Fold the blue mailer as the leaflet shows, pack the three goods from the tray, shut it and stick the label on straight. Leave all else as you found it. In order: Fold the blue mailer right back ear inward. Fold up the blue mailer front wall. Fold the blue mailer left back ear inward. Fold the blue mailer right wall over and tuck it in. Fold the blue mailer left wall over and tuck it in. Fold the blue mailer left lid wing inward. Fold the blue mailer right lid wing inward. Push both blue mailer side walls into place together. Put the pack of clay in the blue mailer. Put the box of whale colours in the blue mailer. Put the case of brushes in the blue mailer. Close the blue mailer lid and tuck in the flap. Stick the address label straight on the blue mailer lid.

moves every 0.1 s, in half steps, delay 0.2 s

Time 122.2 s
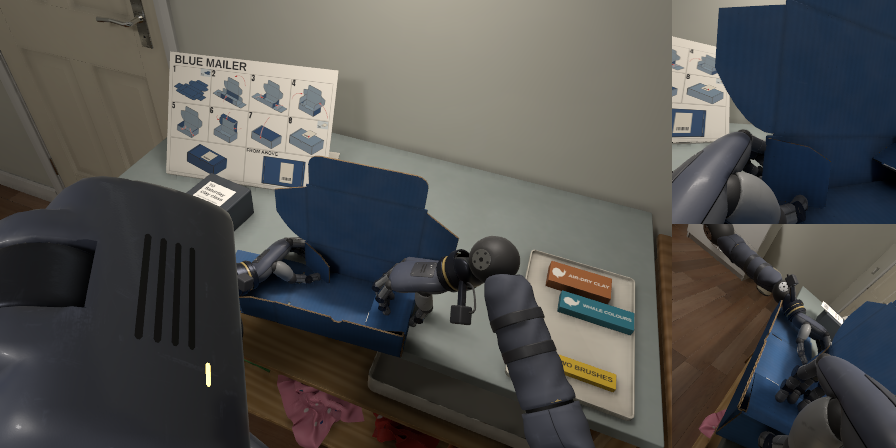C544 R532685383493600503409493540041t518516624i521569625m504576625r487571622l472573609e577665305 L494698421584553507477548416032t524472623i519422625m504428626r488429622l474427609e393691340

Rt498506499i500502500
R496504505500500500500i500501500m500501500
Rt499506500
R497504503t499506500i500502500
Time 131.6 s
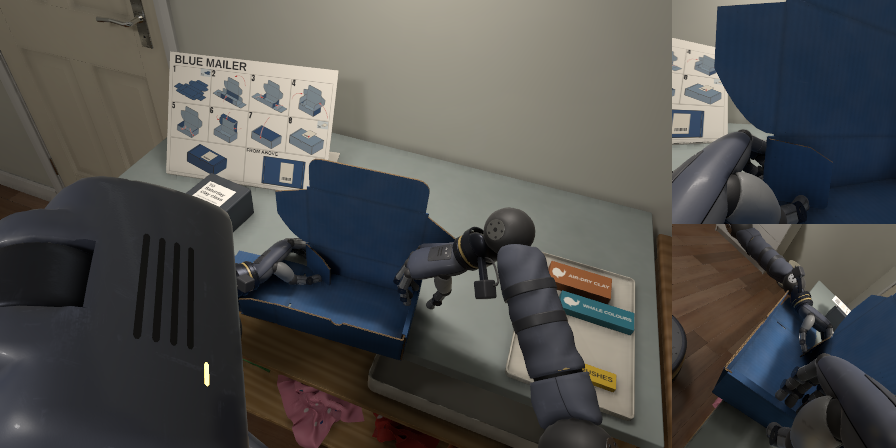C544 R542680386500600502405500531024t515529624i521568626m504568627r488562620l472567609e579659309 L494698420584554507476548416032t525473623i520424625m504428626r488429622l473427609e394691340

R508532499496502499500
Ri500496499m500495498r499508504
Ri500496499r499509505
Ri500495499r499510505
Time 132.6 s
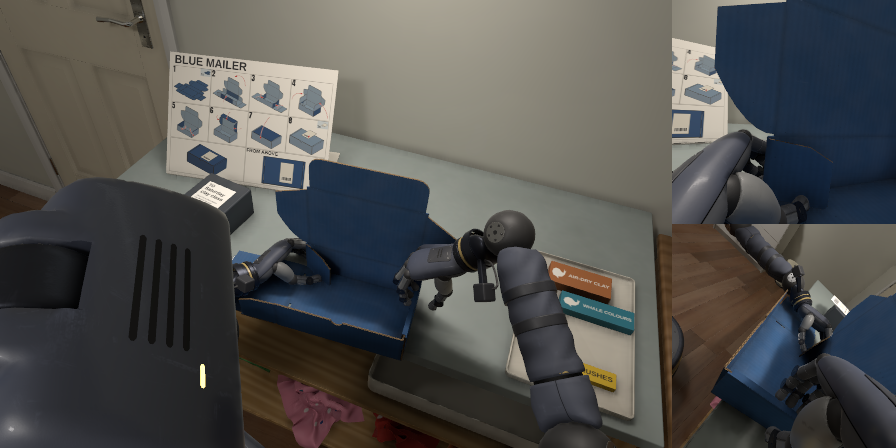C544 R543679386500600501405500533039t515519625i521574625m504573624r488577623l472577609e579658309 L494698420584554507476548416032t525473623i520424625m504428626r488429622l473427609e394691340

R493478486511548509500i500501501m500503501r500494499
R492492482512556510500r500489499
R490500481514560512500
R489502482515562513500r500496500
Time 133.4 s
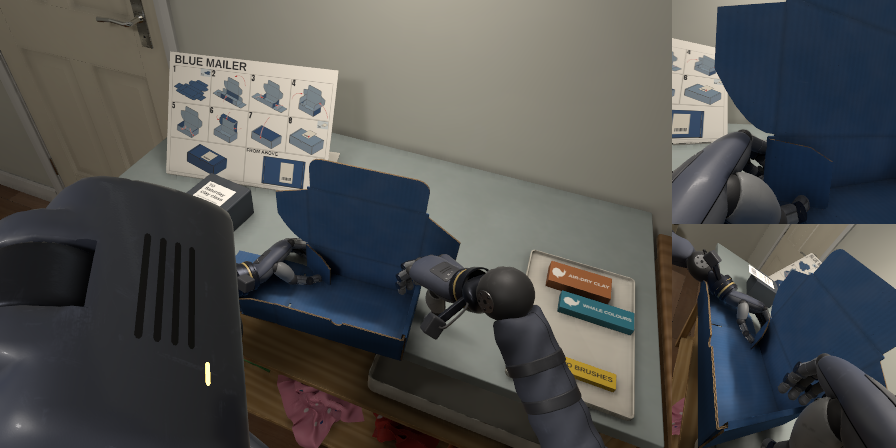C544 R538674379493597522457477587052t515513624i521580626m504581625r488581622l472582609e582669284 L494698420584554507476549416032t525473623i521424625m504428626r488429622l473427609e394691340

R488510484514560512500
R488512484514560512500
R488514484514562512500
R488514484514562512500
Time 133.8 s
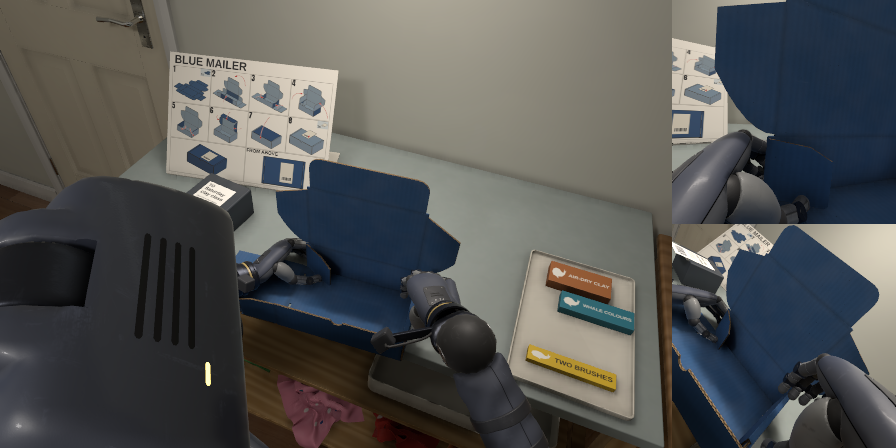C544 R536675375497594535502465594052t515513624i521580626m504581625r488581622l472582609e572681277 L494698420584554507476549416032t525473623i521424625m504428626r488429622l473427609e394691340

R488514484514562512500
R488516487511558512500
R493524496506540508500
R499532507502518501500
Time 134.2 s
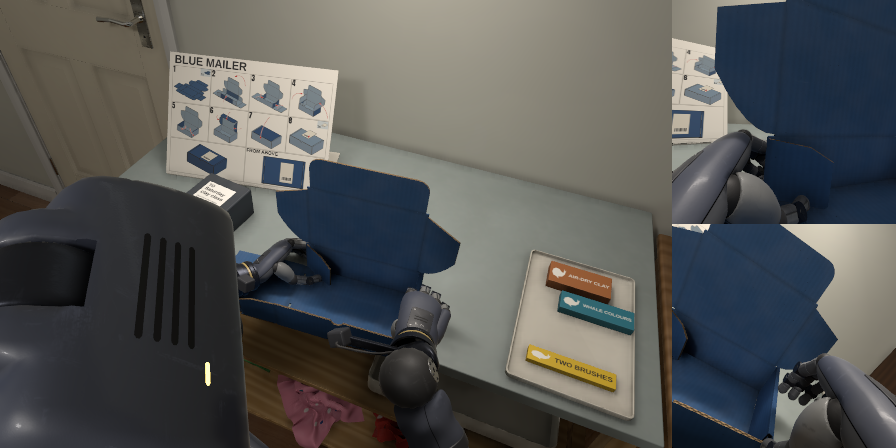C544 R533677371506590544545458579052t515513624i521580626m504581625r488581622l472582609e552693275 L494698420584554507476549416032t526473623i521424625m504428626r488429622l473427609e394691340

R505526515498506499500
R507514519
R507506522
R506504521
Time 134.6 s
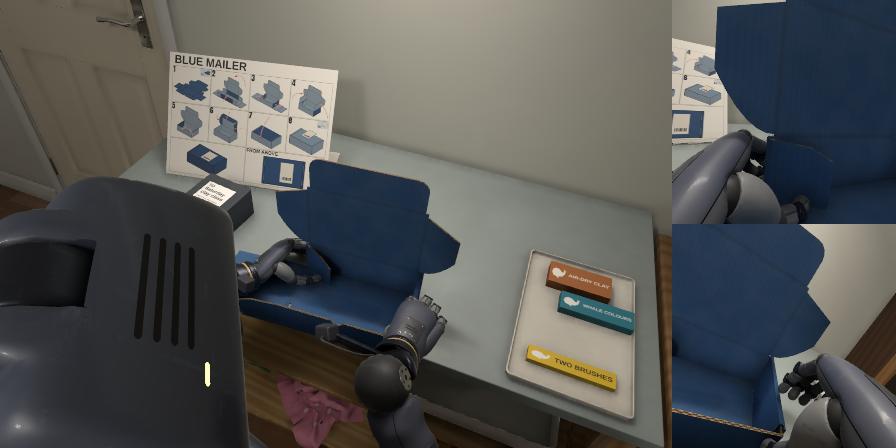C544 R534681373509589544552458574053t514512624i521580626m504581625r488581622l472582609e547695274 L494698420584554507476549416032t525473623i521424625m504428626r488429622l473427609e394691340

R505504515t501502500
R504502511t502503500
hold
Rt503504500
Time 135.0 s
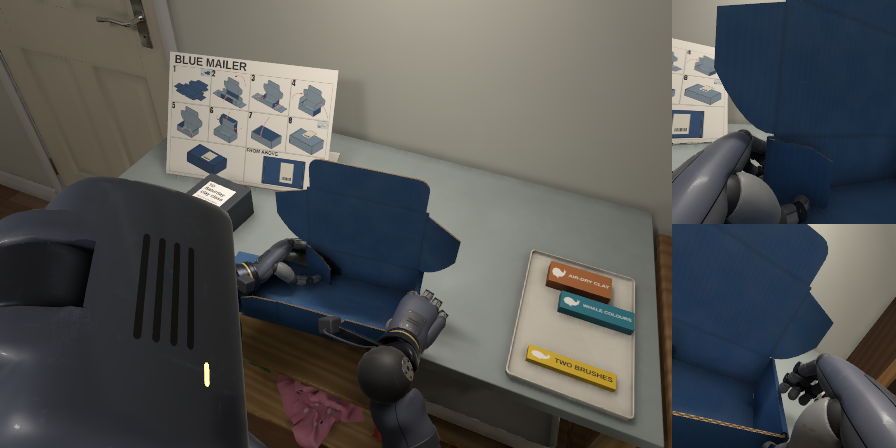C544 R535681375509589544552458575055t513511624i521580626m504581625r488581622l472582609e547694276 L494698420584554507476549416032t525473623i521424625m504428626r488429622l473427609e394691340

Rt503505500
Rt504505500
hold
R502508504t504505501
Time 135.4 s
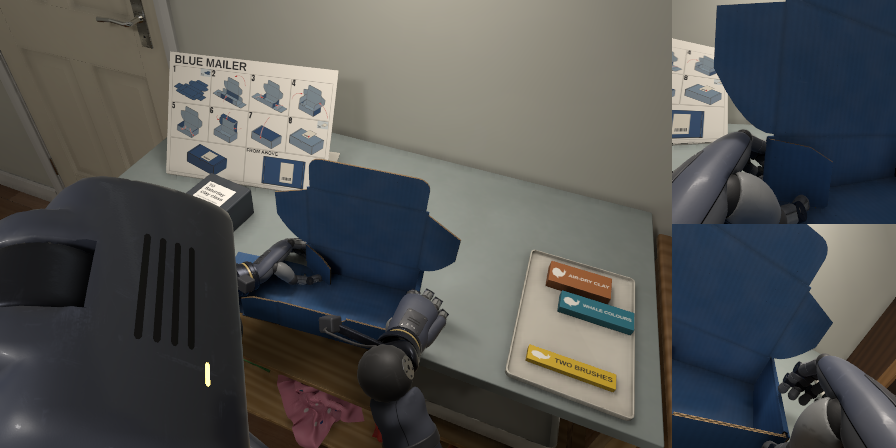C544 R535681376509589544552458575053t513512624i521580626m504581625r488581622l472582609e548694276 L494698420584554507476549416032t525473623i521424625m504428626r488429622l473427609e394691339

R502512504
R502516504t504504500
R502518504
R503520505
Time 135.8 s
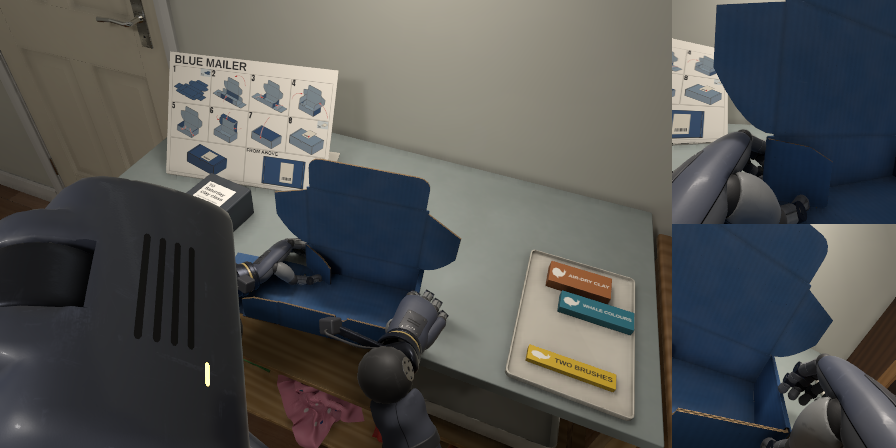C544 R535683375509589544552458575051t515514625i521580626m504581625r488581622l472582609e548694275 L494698420584554507476549416032t525473623i521424625m504428626r488429622l473427609e394691339

R503524505
R503526505t502502500
R505530507
R503530508t501501500i499497500
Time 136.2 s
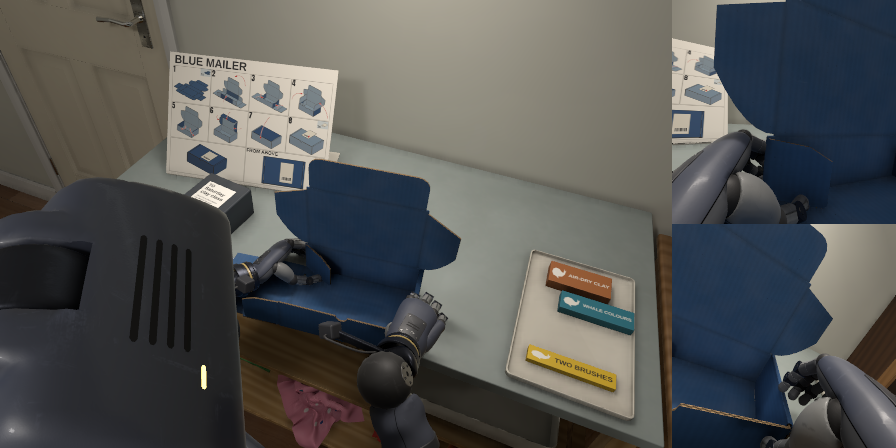C544 R535683375510588546552456574052t516515624i522583625m504581625r488581622l472582609e547695273 L494698420584554507476549416032t525472623i520424625m504428626r488429622l473426609e394691340

Ri499496500
Ri499494500
Rt500500501
Ri499493500
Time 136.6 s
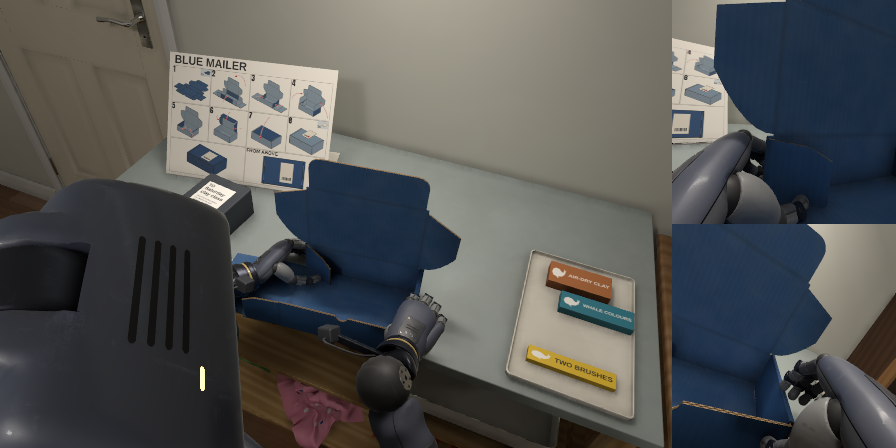C544 R535684375510588547551455573053t516514624i521584625m504581625r488581622l472582609e547695272 L494698420584554507476549416032t525472623i520424625m504428626r487428622l473426609e394691340

R505532507
R503538505t500501500i499492500
R503544503i499491500
R505548504t499503499i499495501m500499500r500496500l500496500
R505550504t500507499i500492501m500498500r500499500l500499500e507498492
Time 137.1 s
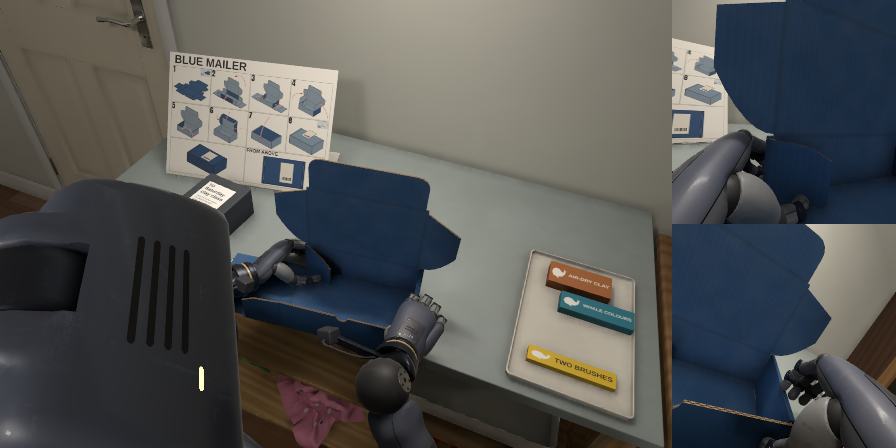C544 R534684375510587549551453572054t516514625i521586625m504581625r488581622l472582609e547695271 L494698420584554507476549416032t525472623i520424625m504428626r487428622l473426609e394691340

R506550505r500496500l500496500
R506548508
R505546510485500505500
Ri498487501
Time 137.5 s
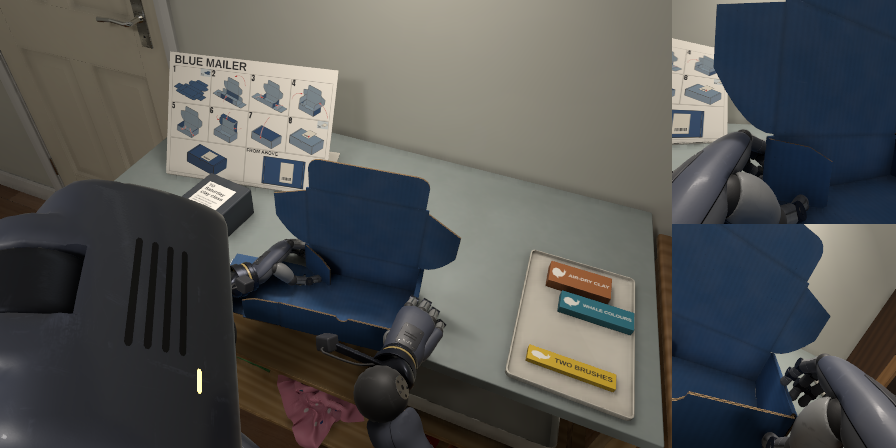C544 R534685374511586550551452571052t516519624i523592625m504579625r488577622l472579609e548694269 L494698420584554507476549416032t525472623i520424625m504428626r487428622l473426609e394691340

Rt499500500i498487501
Rt499498500i499488501
R505548510t499497500
R503554508t500497500i499489501m501500500
R501558508t500497500
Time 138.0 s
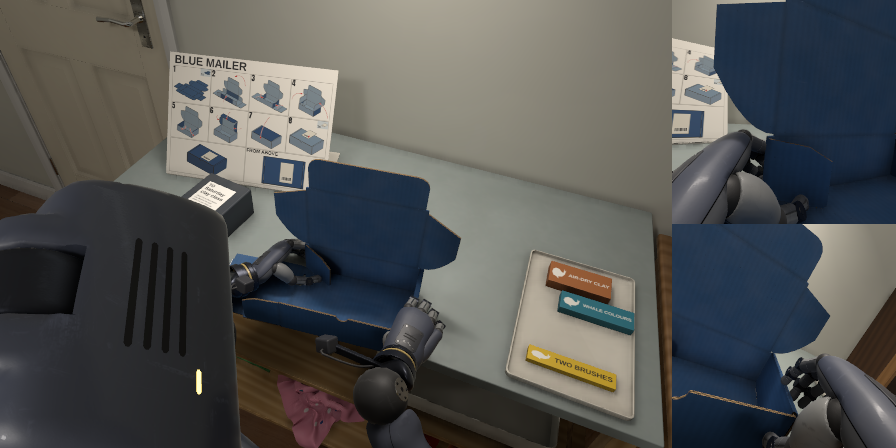C544 R534686374511585551551451571053t515518624i522593624m504580625r488576622l472578609e548695268 L494698420584554507476549416032t525472623i520424625m504428626r487428622l473426609e394691340

R501560508t500496501i498484502m500501500r500505500l501505500
R505560507t500497500i498479502m500499500
Ri498474502
R508556509i497469501l500501500
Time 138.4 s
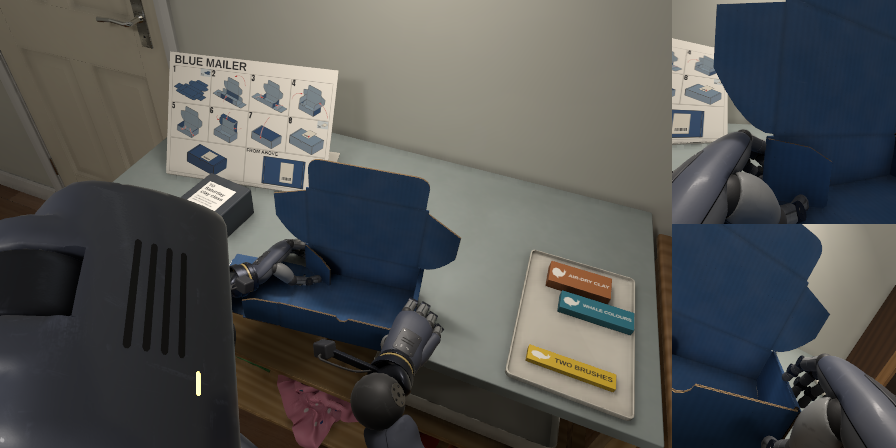C544 R533687373512585552551450570062t515514625i523599623m503583626r488580622l473582609e547695266 L494698420584554507476549416032t525472623i520424625m504428626r487428622l473426609e394691340

Ri496465500m501497499
R505506510499500502500i496462499m501496499 L503508508499500502500
Ri495458498
R503514505i496462496 L503510505
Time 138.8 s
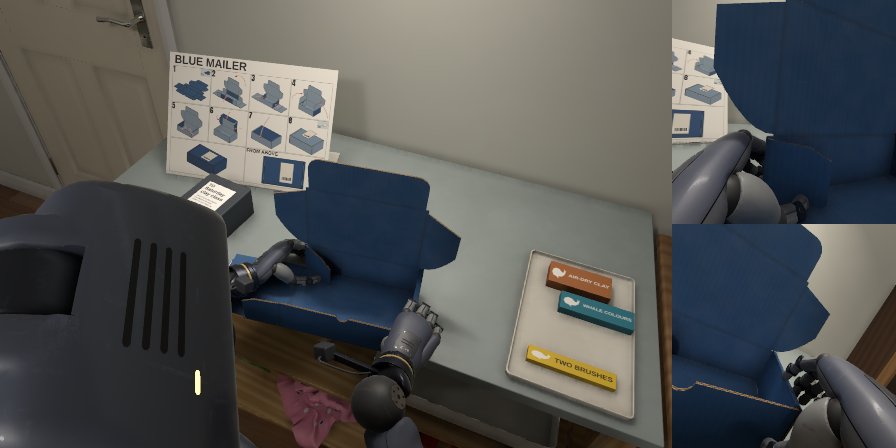C544 R534686374513583555550447569058t515514624i523593625m504581625r488581622l473583609e547695265 L494698420584553507476548416033t525474623i521424625m504428626r487430622l473427609e394691340

Ri497467494 Lt491506501
hold
Lt490510501i500496500m500494500r500490500l500492500
Ri499469493m500501501 Lt488514501i500495500m500492500r500488500l501492500
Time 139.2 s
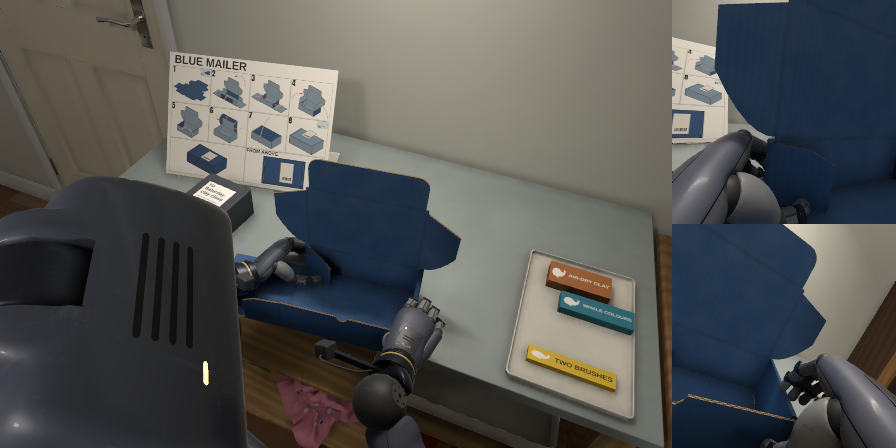C544 R534684375512582556550446568053t515513624i520583626m504579625r488581622l473583609e547695266 L494697421584553507476548416035t524476623i521425625m504428626r487431622l472428609e394691340

Lt486516501l501492500
Lt484518501l500496500
R500538500486500504500m500501500 L503518500t483519500
R501566496472500508500 L502530494500502506500t482520500
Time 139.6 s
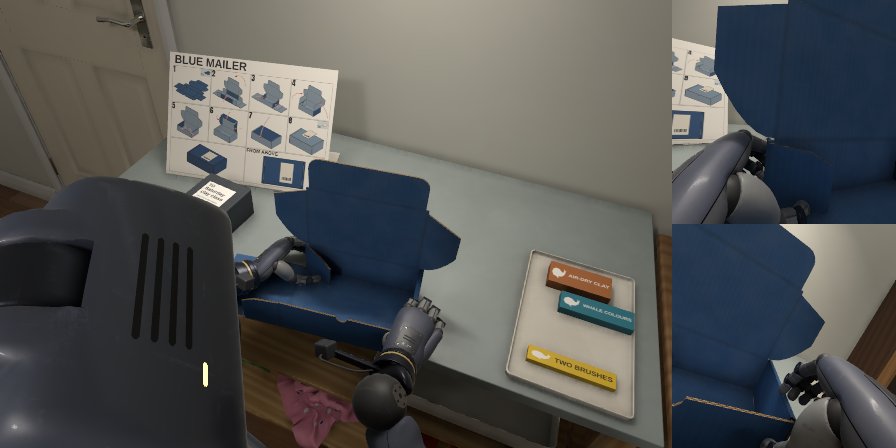C544 R534684375512582556550446568052t515513624i520580625m504580626r488581622l473583609e547695266 L495697421584553507477548416043t523478624i521420625m504420626r487420622l473419609e394691340

R504592493460502513500 L504540490501502508500t481521499l500499500
R504596495463502513500 L502540494t480525499
Ri498463494 Lt479529498
R508508515499500502500m500497499 L508510512499500502500t477531497
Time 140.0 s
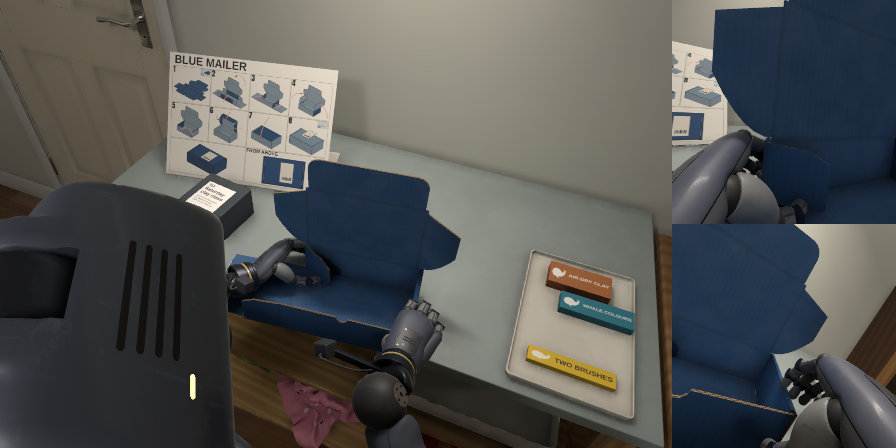C544 R533686372510585551551452571059t515513624i523592624m504583626r488581622l473583609e547695266 L494697419584553508476549416040t521474623i521419625m504420626r487419622l473417609e394691340

Lt476533496
Lt475531495
Lt474528494i501499500
Ri499479494 Lt473528494
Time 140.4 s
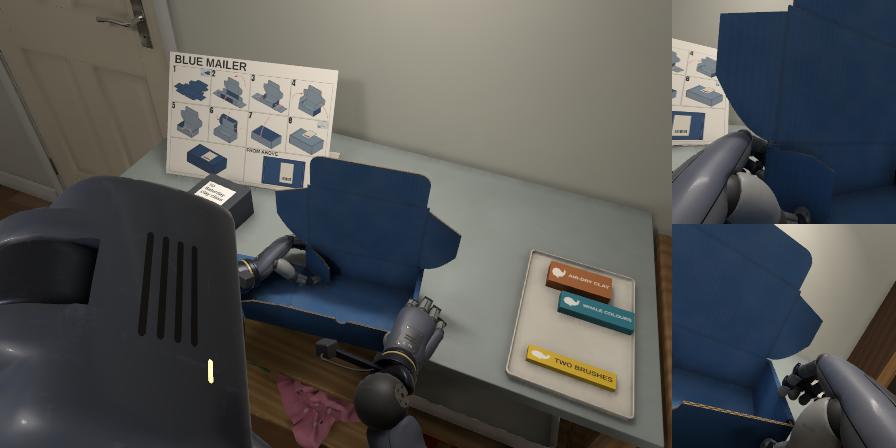C544 R534683374512583555550448569049t515512624i521573625m504580625r488581622l473583609e547695266 L495696421585552507478548415048t520483624i520421625m504420626r487419622l473417609e395692339

Ri499480495m500500501 Lt473526494
R501510498i499482496 Lt473524494i502497500
R501480498i499483496 Lt474521494
R500456503490494502500i499486497e512492545 Lt475519495i502496500
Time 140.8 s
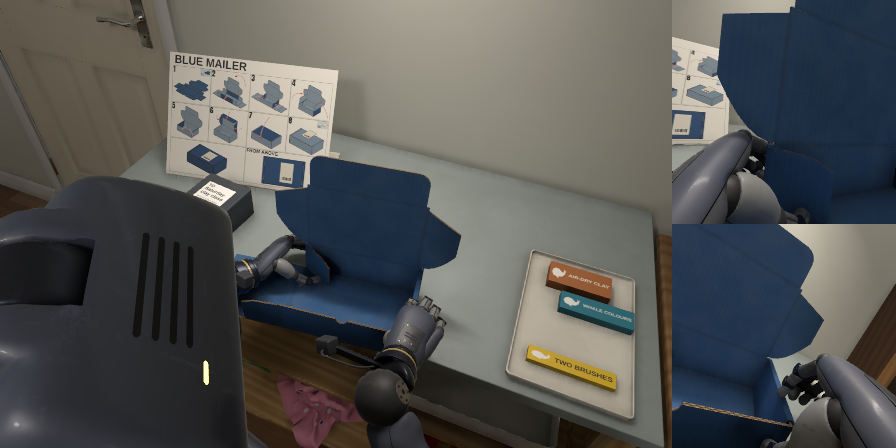C544 R534683374511584553551450570048t515513624i521571625m504580625r488581622l473583609e547695267 L495696421586551507478548415047t519483624i520422625m504420626r487419622l473417609e395692340

R499446510491484498500i500506501e531484553 Lt476517495
R495458515488470495500i501519504e549476545 Lt480516496i501497500
R491482519485456493500i501520503e563468531 Lt483515497
R490500523484448491500i501514502e572460520 Lt480514497
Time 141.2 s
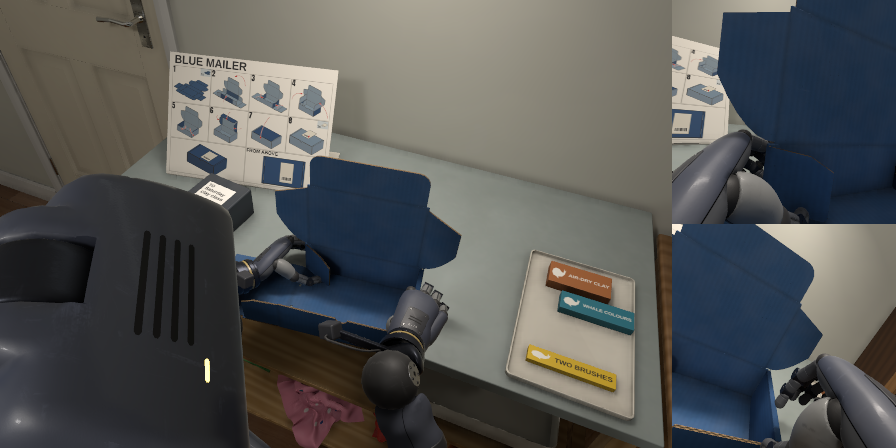C544 R533674375506588548541454579045t515513624i520566624m504580626r488581622l473583609e552692277 L495696421586551507479548415048t520482623i521419625m504420626r487419622l473417609e395691339

R490508523482446490500 Lt481513497
R489510525482444490500 Lt482514497
R489510525484444491500 Lt483514498
R489510528484444491500 Lt485514498
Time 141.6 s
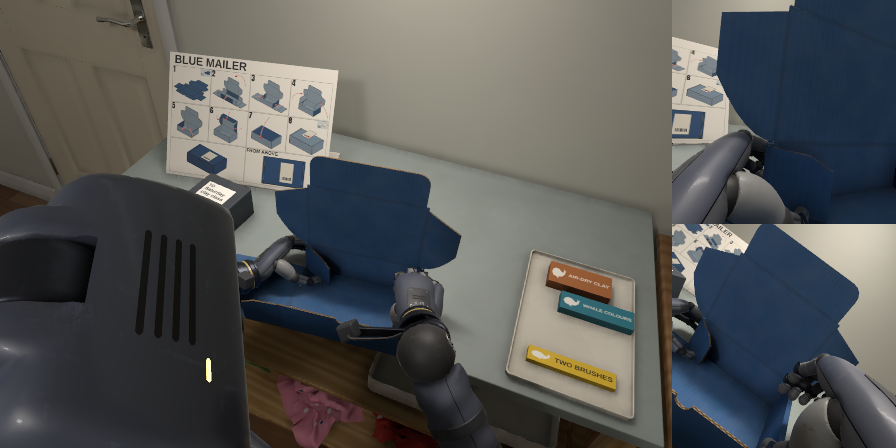C544 R530674379496593536503464593052t515513624i521580626m504580626r488581622l473583609e567683282 L495696421586551507479548415049t520482622i521418625m504420626r487419622l473417609e395691339

R488512526482444490500 Lt486514499i500501500
R488512526482446490500 Lt488515499
R488512526484446491500 Lt489515499
R488512526482446493500
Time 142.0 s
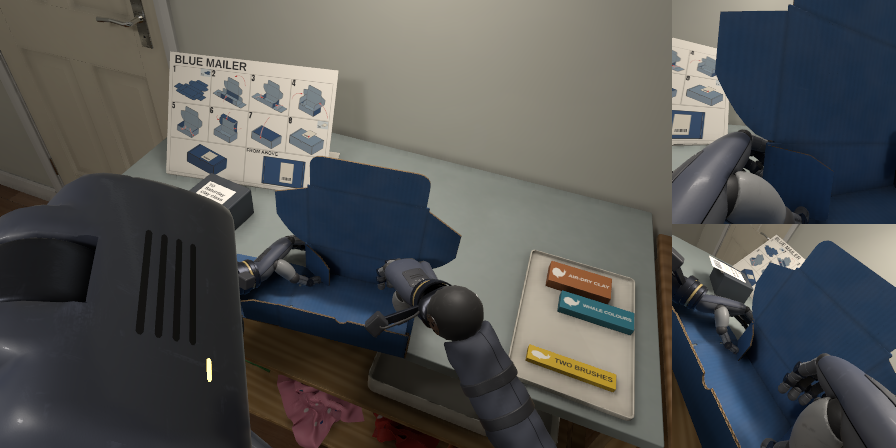C544 R528676384492597522463477590052t515513624i521580626m504580626r488581622l473583609e576673291 L495696421585552507478548415048t521482622i521419625m504420626r487419622l473417609e395691339

R486512525481446491500
R485512524484448491500
R486516522485450493500 Li500501499
R487524521485454493500
